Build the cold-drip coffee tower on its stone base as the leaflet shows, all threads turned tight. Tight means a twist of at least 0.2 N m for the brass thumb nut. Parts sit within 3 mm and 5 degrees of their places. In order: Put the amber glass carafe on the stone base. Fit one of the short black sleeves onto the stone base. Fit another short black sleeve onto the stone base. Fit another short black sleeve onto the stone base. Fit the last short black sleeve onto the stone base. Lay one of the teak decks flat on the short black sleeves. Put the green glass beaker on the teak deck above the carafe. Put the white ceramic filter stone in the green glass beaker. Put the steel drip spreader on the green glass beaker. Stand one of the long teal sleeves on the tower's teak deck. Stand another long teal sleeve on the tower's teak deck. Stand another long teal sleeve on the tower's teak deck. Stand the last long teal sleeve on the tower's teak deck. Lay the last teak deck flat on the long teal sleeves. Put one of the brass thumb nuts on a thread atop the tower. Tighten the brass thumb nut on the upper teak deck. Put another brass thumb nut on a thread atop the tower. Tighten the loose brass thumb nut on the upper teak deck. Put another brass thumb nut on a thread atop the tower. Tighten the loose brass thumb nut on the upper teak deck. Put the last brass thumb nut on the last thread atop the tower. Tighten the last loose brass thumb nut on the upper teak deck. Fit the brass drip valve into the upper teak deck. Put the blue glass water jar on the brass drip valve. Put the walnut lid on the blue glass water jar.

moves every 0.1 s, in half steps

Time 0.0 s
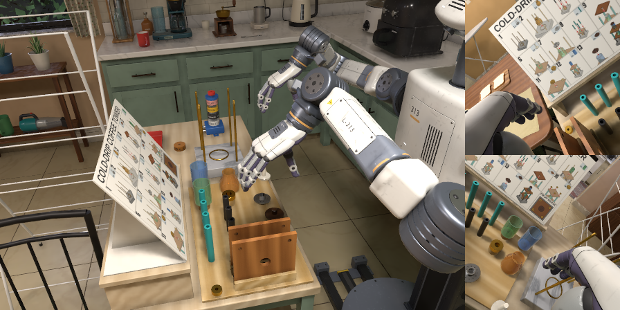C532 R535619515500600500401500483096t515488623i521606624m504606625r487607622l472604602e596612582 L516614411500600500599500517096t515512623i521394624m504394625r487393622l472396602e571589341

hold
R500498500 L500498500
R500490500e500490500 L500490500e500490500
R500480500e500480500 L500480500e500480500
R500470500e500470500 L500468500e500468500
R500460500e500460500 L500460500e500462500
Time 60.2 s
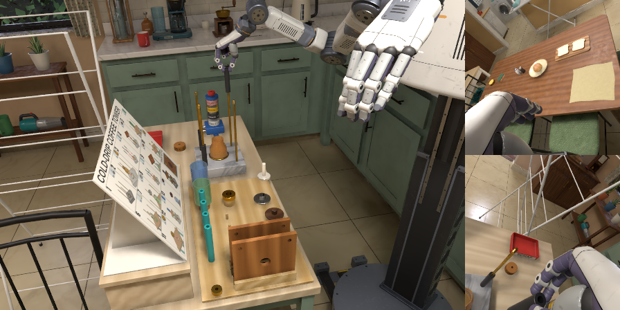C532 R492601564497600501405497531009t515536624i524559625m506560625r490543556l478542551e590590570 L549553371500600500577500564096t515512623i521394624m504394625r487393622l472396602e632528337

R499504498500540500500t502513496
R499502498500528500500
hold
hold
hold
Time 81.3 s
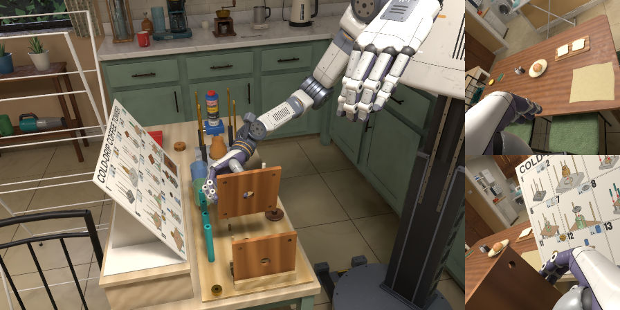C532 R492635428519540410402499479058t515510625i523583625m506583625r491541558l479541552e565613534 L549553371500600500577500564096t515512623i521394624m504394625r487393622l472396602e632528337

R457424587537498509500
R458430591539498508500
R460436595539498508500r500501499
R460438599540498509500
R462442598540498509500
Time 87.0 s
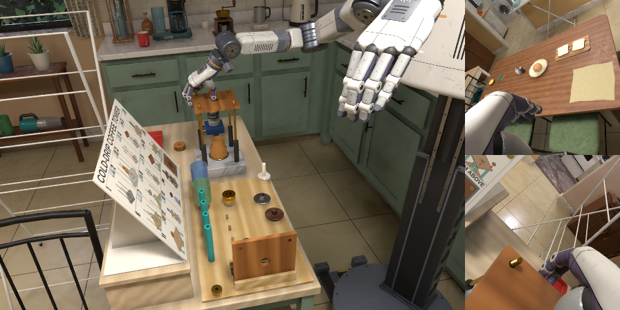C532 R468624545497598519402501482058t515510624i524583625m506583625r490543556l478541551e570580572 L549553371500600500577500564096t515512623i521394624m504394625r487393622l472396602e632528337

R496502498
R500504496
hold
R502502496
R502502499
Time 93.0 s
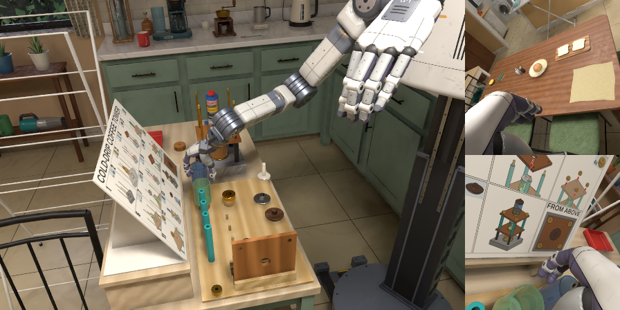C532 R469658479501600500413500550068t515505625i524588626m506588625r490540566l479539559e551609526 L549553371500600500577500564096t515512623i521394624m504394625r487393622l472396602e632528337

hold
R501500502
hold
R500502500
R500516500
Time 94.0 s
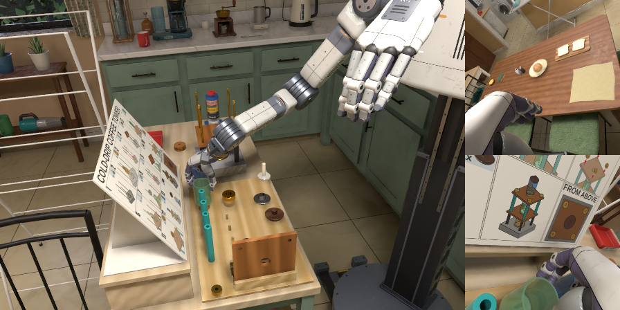C532 R469667480500600500413500550056t515510625i524583626m506581625r490540566l479539559e552611524 L549553371500600500577500564096t515512623i521394624m504394625r487393622l472396602e632528337

R500502500t500504500i500495500m500495500
Rt500504500i500495500m500495500
Rt500499500i500495500m500500499
R500500500t499500500i500499500m500499500
Rt500508499i500498499m500496499r500500499l500500499
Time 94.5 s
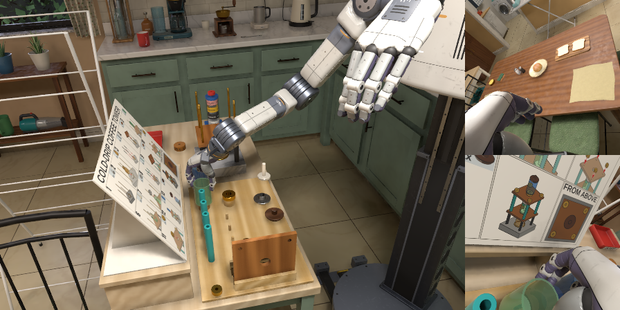C532 R469667480500600500413500550053t515511625i524579626m506578625r490540566l479539559e552611524 L549553371500600500577500564096t515512623i521394624m504394625r487393622l472396602e632528337

Rt501515498i499495499m500493498r500500497l500500497
Rt501519498i499492499m500491498l501500497
R500486500t501517498r500500497
R500462500t501518498i499490499m500490498r500500497l501501498
R501432502498500501500l501500498
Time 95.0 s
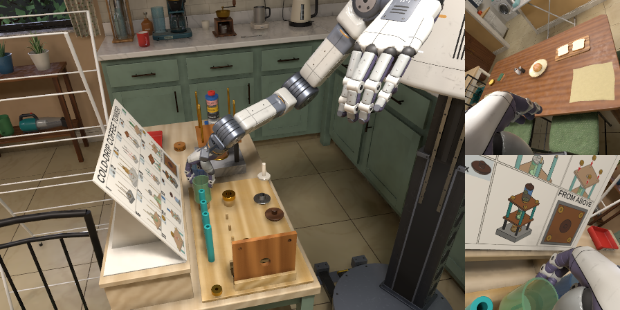C532 R469664479500600500413500550049t515514624i524578625m506577625r490540562l479539556e551610525 L549553371500600500577500564096t515512623i521394624m504394625r487393622l472396602e632528337

R505410509497500502500r500500497l500500498
R514396520495500503500r500500497l500500498
R524392534495500503500e502474559
R532394551495500503500r500501497l500501498
R537402564495500503500
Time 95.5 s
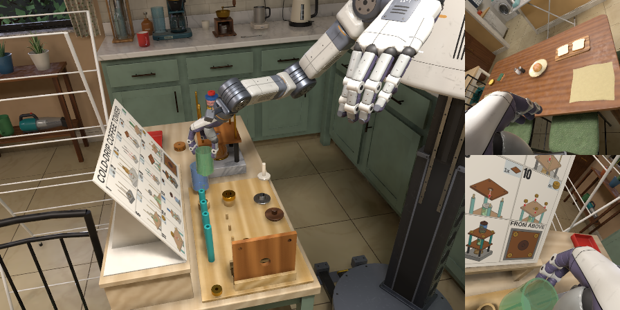C532 R473640485498600496413500550049t515513625i523578625m506577625r491541558l479540553e551605536 L549553371500600500577500564096t515512623i521394624m504394625r487393622l472396602e632528337

R538410578496502500500
R539420588497504499500r499501499l500501499
R535430597
R530442605500506500500
R524454613500508500500i500492499r500501499
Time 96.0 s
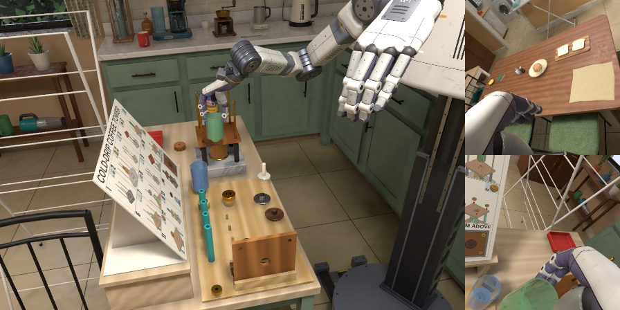C532 R482622507497600494414500552049t515513625i523578625m506577625r490542556l478541551e561598554 L549553371500600500577500564096t515512623i521394624m504394625r487393622l472396602e632528337

R517470617502508499500
R507488621503510498500e558484541
R498508621503510498500e552488530
R490532614504512495500e541494520
R483556602506512494500e528500509
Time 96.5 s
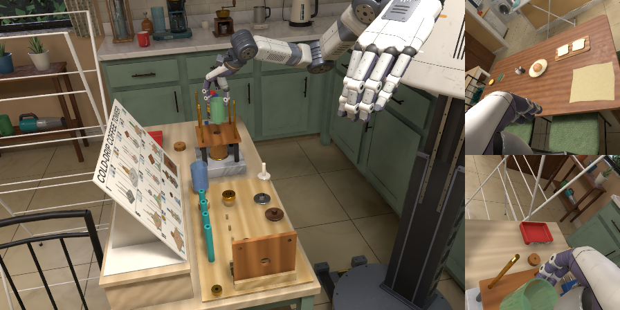C532 R483621538499600496420501559049t515513625i524578625m506577625r490543556l478541551e574595563 L549553371500600500577500564096t515512623i521394624m504394625r487393622l472396602e632528337

R480570581507512496500e515504503
R485574550505510497500e509508495
R491558524505508497500
R496530505
hold
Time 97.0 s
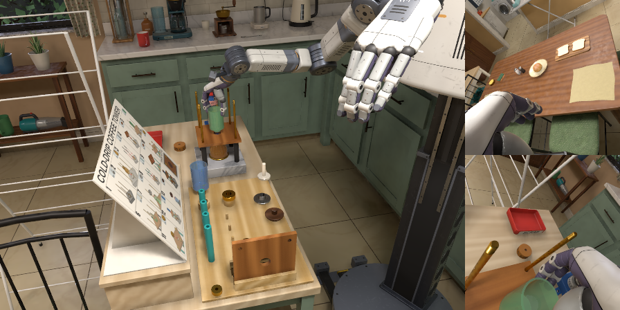C532 R480635548501600500424501565049t515513625i524578625m506577625r490543556l478541551e576596562 L549553371500600500577500564096t515512623i521394624m504394625r487393622l472396602e632528337

hold
hold
hold
R501504502499500503500
R501508502
R501510502
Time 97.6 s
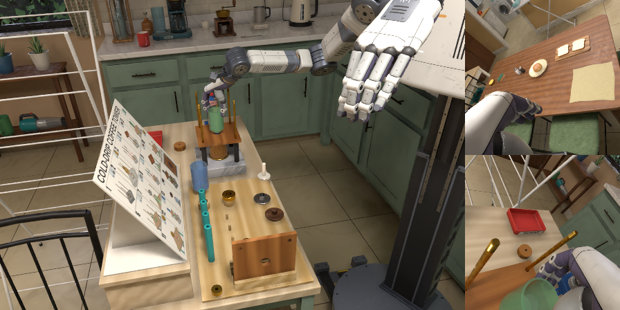C532 R480635548500600499424501565049t515513625i524578625m506577625r490543556l478541551e577597562 L549553371500600500577500564096t515512623i521394624m504394625r487393622l472396602e632528337

R500510500
R500512500
R499512498
R499510498
R500510500
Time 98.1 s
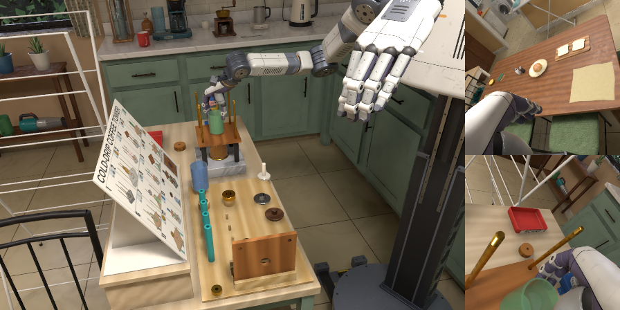C532 R480638548500600499424500565049t515513625i524578625m506577625r490543556l478541551e577598561 L549553371500600500577500564096t515512623i521394624m504394625r487393622l472396602e632528337

R502510499
R502510499
R500506500
hold
hold
Rt501509499i499496500m500495499
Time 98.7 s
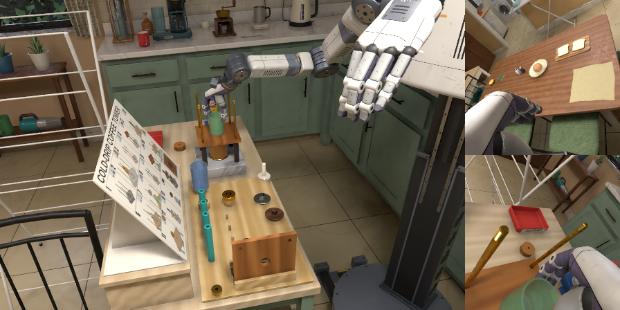C532 R480640548500600499424500565049t515513625i524578625m506577625r490543556l478541551e577598561 L549553371500600500577500564096t515512623i521394624m504394625r487393622l472396602e632528337

R500500500t501500500i500499500m500499500
Rt500498500i500502500m500502500
Rt499496500i500504500m500504500
Rt499493500i500510500m500510500r500499502l500499502
Ri500508500m500509500r500497503l501497503
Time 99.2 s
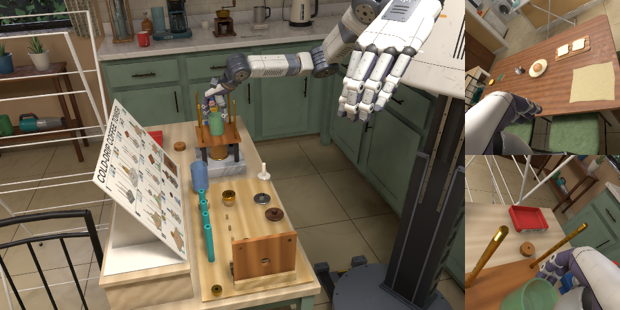C532 R480640548500600499424500565056t515510625i524581626m506580625r490543556l478541551e577598561 L549553371500600500577500564096t515512623i521394624m504394625r487393622l472396602e632528337

Rt500497500m500506500r500498506l500498505
R500494500r500499504
R500472500t500501500r500500503l501500503
R505448501500498500500t500507500i500493500m500493500r500500505l501500504
R519430505t500512500i500488500m500488500
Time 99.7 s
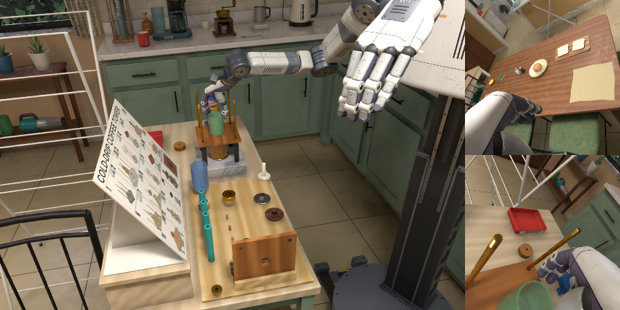C532 R480635548500600499423500564064t515507625i524586626m507586625r490540563l479539558e577597562 L549553371500600500577500564096t515512623i521394624m504394625r487393622l472396602e632528337

R539428508t500511500i500488500m500488500e525482523
R563448505500498500500t500510500i499488500m500488500e549490521
R582480499t500510500i499488500m500488500e571500512
R593516486t500509500i500494500m500495500e590512499
R592542472t500502500m500498500e591516489
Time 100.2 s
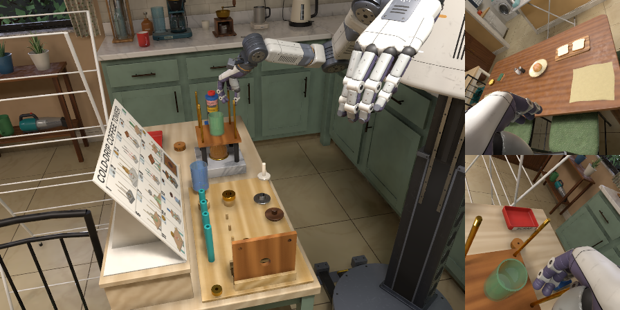C532 R496626548500600500423500563029t515524625i523567626m507567626r490540566l479539560e590596565 L549552371500600500577500564096t515512623i521394624m504394625r487393622l472396602e632528337

R585564458t500504499i500496499m500496499r500500499l500500499
R572574452t500503500i500498500m500497500r500501500l500501500
R560580445t500507499i500497499m500497499r500500499l500500499
R556584440t500499500i500501500m499500500r500500501l500500501
R549586437t499500500m500501500e541526463
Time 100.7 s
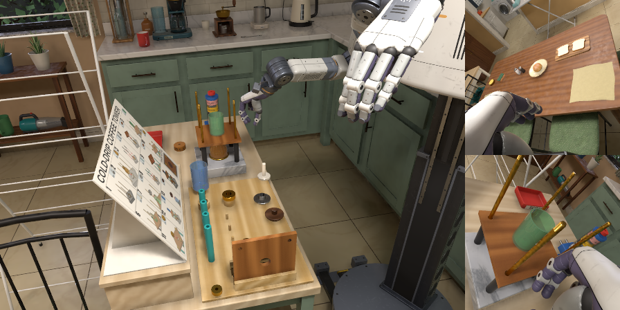C532 R513644536500600500423500563021t515529624i524564625m506565625r490540566l479539559e607602558 L549553371500600500577500564096t515512623i521394624m504394625r487393622l472396602e632528337

R542586437t500499500e531526461
R534588434e522532455
R528588436500502500500e518534451
R521578449l500500499
R514562464
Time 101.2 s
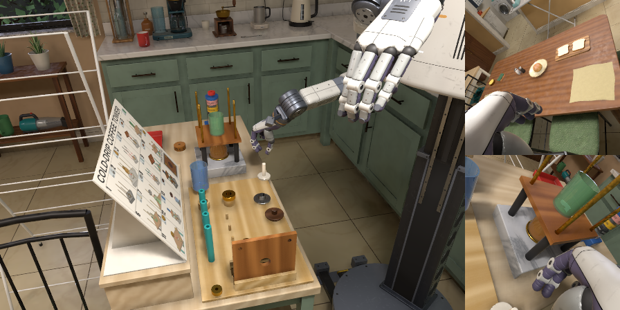C532 R521664521500600500423500564023t515528624i524566625m506566625r490540567l478539560e613609547 L549553371500600500577500564096t515512623i521394624m504394625r487393622l472396602e632528337

R506534483
R501514495
hold
hold
R500500500
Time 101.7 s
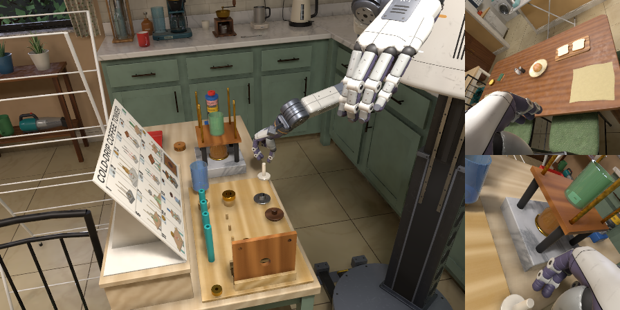C532 R522669519500600500423500564023t515528624i524566625m506566625r490540567l478539559e614611545 L549553371500600500577500564096t515512623i521394624m504394625r487393622l472396602e632528337

R500510500
R498522501500502500500t500504500i500496500m500495500
R498530501
R500528500i500496500m500495500
R500518500t500503500i500496500m500495500
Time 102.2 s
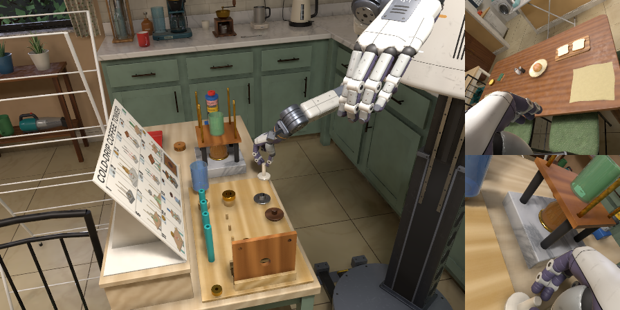C532 R522674519500600500424500565015t515532624i524562625m506561625r490540567l478539559e613612543 L549553371500600500577500564096t515512623i521394624m504394625r487393622l472396602e632528337

R500508500t500503500i500496500m500495500
Rt500503500i500496500m500495500
Rt500503500i500495500m500495500
Rt500499500i500495500m500499500
Ri500497500
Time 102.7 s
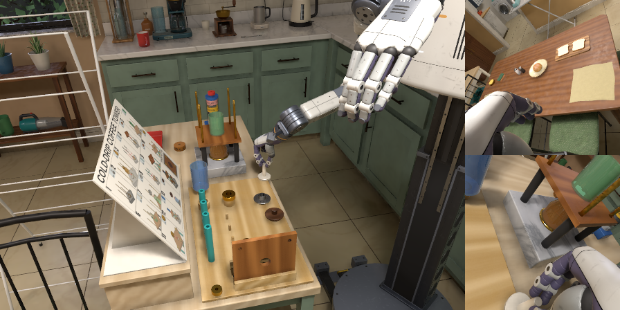C532 R522675519500600500424500565007t515534624i524556626m507555626r490540567l478539559e613612543 L549553371500600500577500564096t515512623i521394624m504394625r487393622l472396602e632528337

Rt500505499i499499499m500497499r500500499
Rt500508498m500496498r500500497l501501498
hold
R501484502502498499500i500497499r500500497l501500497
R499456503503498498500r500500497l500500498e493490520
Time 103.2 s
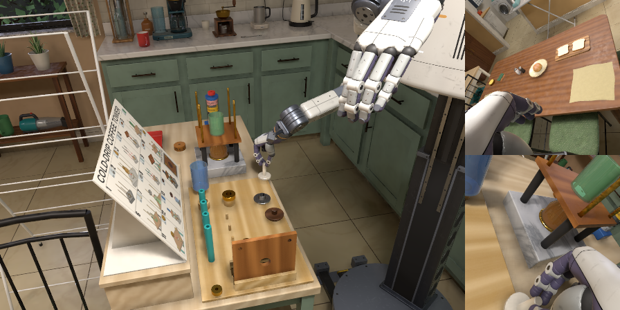C532 R522673519500600500423500564006t515535624i524556625m507555625r490540563l479540557e613612543 L549553371500600500577500564096t515512623i521394624m504394625r487393622l472396602e632528337

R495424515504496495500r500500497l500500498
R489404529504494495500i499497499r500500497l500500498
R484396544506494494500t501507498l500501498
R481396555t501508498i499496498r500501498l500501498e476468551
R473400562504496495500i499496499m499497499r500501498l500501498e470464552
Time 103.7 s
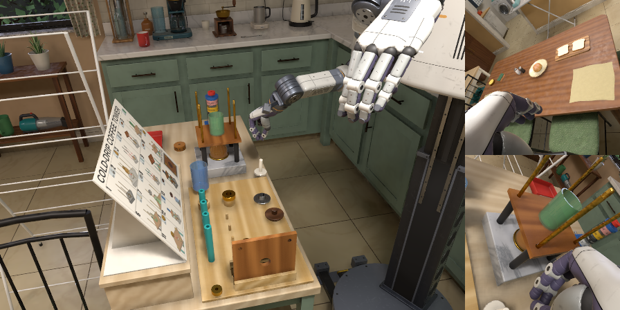C532 R519650528503600504421500561000t516541622i523553624m507552624r490541559l479541553e609606553 L549553371500600500577500564096t515512623i521394624m504394625r487393622l472396602e632528337

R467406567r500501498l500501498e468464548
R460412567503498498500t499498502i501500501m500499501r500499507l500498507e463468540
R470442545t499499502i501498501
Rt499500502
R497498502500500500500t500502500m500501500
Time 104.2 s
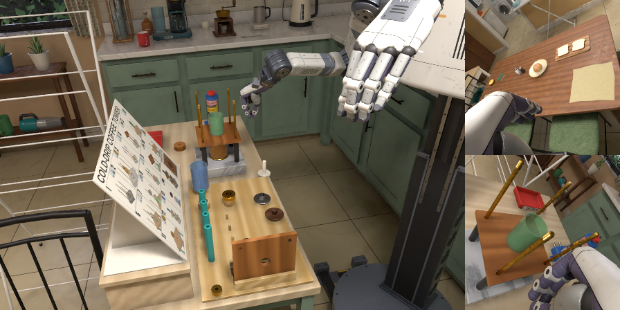C532 R513636539505600506420500560000t515540625i524552625m506551625r490540566l478539560e603600561 L549553371500600500577500564096t515512623i521394624m504394625r487393622l472396602e632528337

Rt500505498i499498499m500497499r500501500l501500499
R500500500t501509496i498496498m499495498r500500497l501500497
Rt501507498i499497499
R502510499t500503500i500499500m500498500r500500497l501500497
R507536492500502500500r500500497
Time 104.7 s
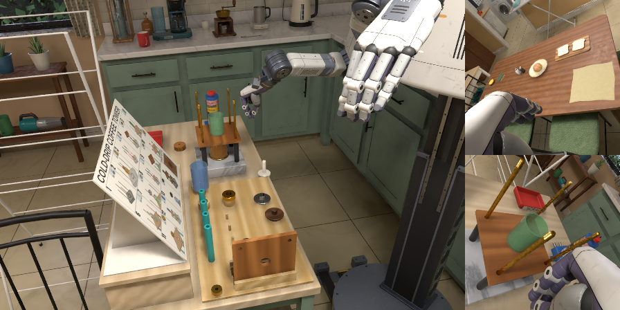C532 R513637539505600506420500560000t515542624i524551625m506550625r491540562l479539556e603600561 L549553371500600500577500564096t515512623i521394624m504394625r487393622l472396602e632528337

R515566482498504501500t500502499
R526592469497504502500t500498499i500503500m500503499r499500500l500500501
R536604459496504505500t500491500i501510501m500511500r499500503e546526460
R542606453494504506500t500487500i502514501m500512499l500500502e550524458
R541602456494504506500i500511500m500511501r500501503l500500502e547520457
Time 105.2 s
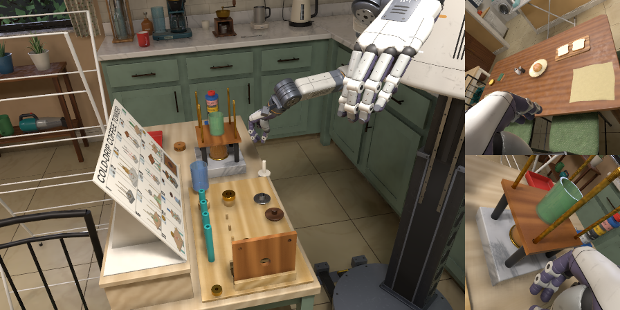C532 R520659530502600502423500563015t515532624i525562626m506561625r490540564l479539558e612606553 L549553371500600500577500564096t515512623i521394624m504394625r487393622l472396602e632528337

R529592470494504506500r500500502e534516462
R516574484r500500502l500500501
R504542495m500501500l500500501
R500514500498500501500
hold
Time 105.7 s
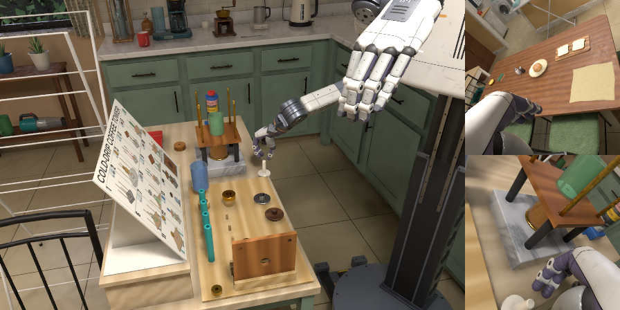C532 R523672527500600500423500564022t515528624i524565626m506565625r490540566l479539559e616608547 L549553371500600500577500564096t515512623i521394624m504394625r487393622l472396602e632528337

hold
R500512500
R500524500t500504500i500494500m500495500
R499532498
R500528500t500504500i500494500m500495500
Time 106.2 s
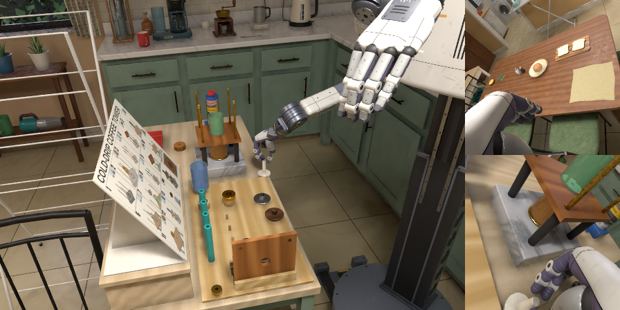C532 R523676527500600500423500564014t515531624i524560626m506561626r490540566l479539559e616609546 L549553371500600500577500564096t515512623i521394624m504394625r487393622l472396602e632528337

R500518500t500503501i500494500m500494500
Rt500503501i500494500m500495500
Rt500504500i500494500m500494500
Rt500507499i499494499m500494499
Rt500505499i499497499m500498499
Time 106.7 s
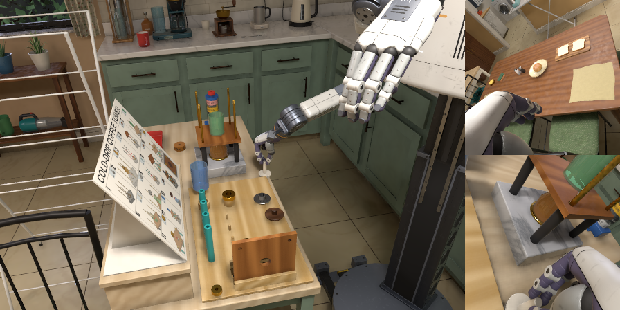C532 R523677527500600500423500564006t515534625i524554626m507555626r490540566l479539559e616610545 L549553371500600500577500564096t515512623i521394624m504394625r487393622l472396602e632528337

Rt501510497i499496498m500497498r500501498l500501498
Rt501514495i498495498m499495497r500500497l501500497
Rr500500497l501501497
Rt501512496i498494498r500500497l501501497
R494486501502500499500i499493497m500494497r500500497
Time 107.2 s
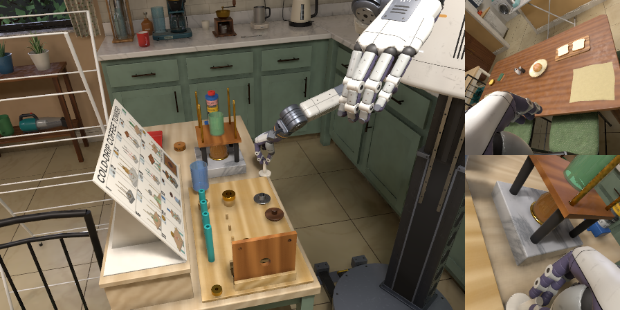C532 R523677527500600500423500564004t515536624i524555626m506555626r490540563l479540556e616610545 L549553371500600500577500564096t515512623i521394624m504394625r487393622l472396602e632528337

R482458505503500498500r500500497l500500498
R472426511505498497500r500500497l500500498e469492527
R465402520507498496500e460486539
R467390531506498494500r500501497l500501498e458480543
R469386539506498494500e459476542
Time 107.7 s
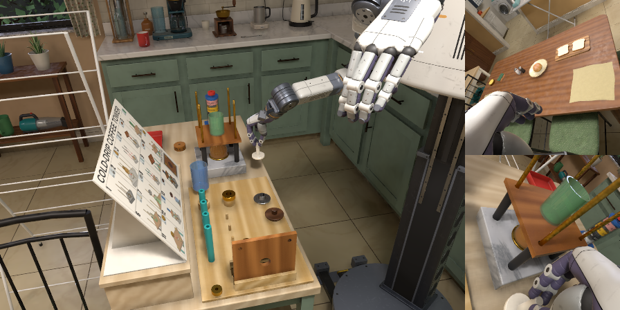C532 R516657532503600504423500563004t515536624i525554625m506555626r490541558l478541552e610607551 L549553371500600500577500564096t515512623i521394624m504394625r487393622l472396602e632528337

R474388547e467470542
R475392553503498498500r500501499l500501499e469468543
R472396560e470468540
R464400562e464470537
R448408558499502503500r499501499e450474529
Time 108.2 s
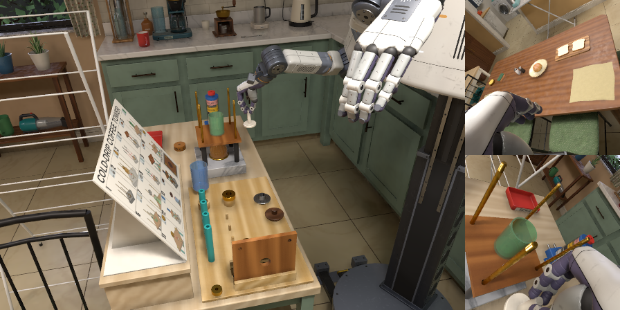C532 R510634544504600506422499563004t515536624i525554625m506555626r490542557l478542551e602600561 L549553371500600500577500564096t515512623i521394624m504394625r487393622l472396602e632528337

R428420548498502504500e430478522
R408438532496502505500e411484514
R392458509496502505500
R394480492494502506500
R408498481494502506500
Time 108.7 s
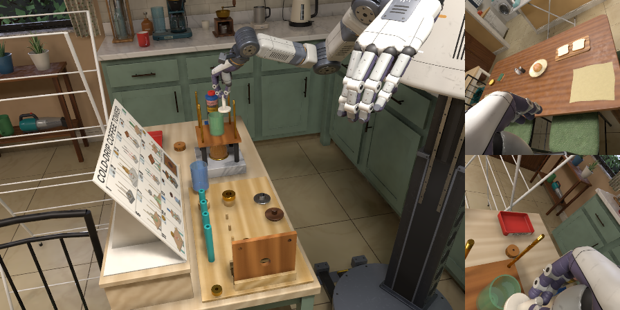C532 R486620549500600502423499564004t515536624i525554625m506555626r489542556l478542551e580596564 L549553371500600500577500564096t515512623i521394624m504394625r487393622l472396602e632528337

R440506484496502505500
R471504489
R494500497
hold
hold
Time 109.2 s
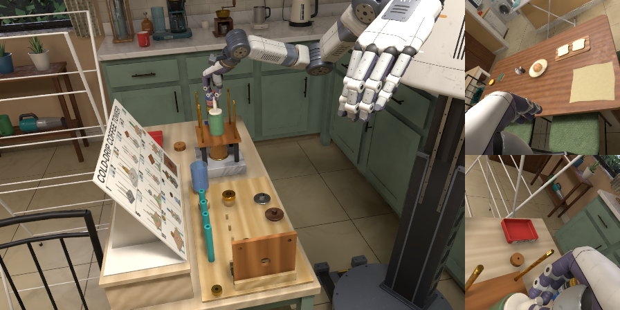C532 R480621547499600500424499564004t515536624i525554625m506555626r489542556l478542551e574596562 L549552371500600500577500564096t515512623i521394624m504394625r487393622l472396602e632528337

hold
R502504499501500502500
R502508499504500502500
R503512498
R502512499
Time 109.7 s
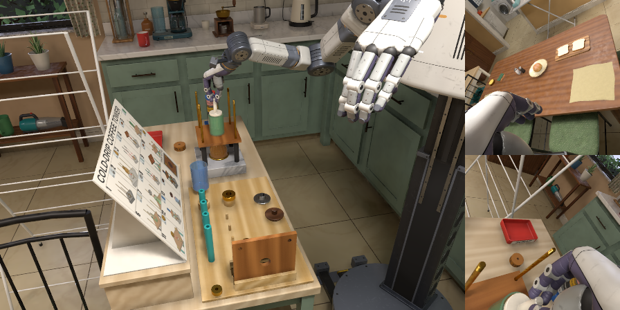C532 R480622547498600502424497564004t515536624i525554625m506555626r489542556l478542551e575597562 L549553371500600500577500564096t515512623i521394624m504394625r487393622l472396602e632528337

R500510500
R500510500
R500510500
R500510500
R500506500
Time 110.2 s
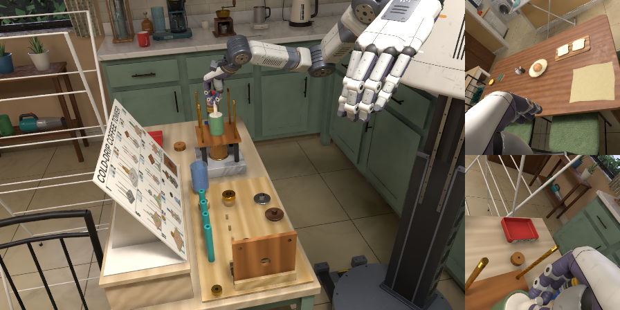C532 R480625547498600502424497564004t515536624i525554625m506555626r489542556l478542551e575598561 L549553371500600500577500564096t515512623i521394624m504394625r487393622l472396602e632528337

hold
hold
R500528500e507500500
R500556500
R500564500
